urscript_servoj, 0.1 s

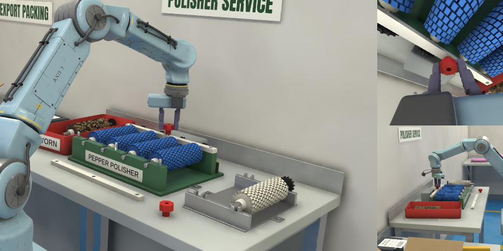R joints -20 36 -24 78 -8 81 104, 634 62 102, 1 1 -100, -74 67 0, 30. Torso joints 428. Camera -361 -811 404, 75 62 -22, 65 -76 7
servoj([-0.3497, 0.6352, -0.4118, 1.3608, -0.1378, 1.4111, 1.8172])
rq_move(149)
set_torso([0.428])

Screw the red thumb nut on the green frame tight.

servoj([-0.4143, 0.6402, -0.5267, 1.3874, -0.0705, 1.4122, 2.1587])
rq_move(253)
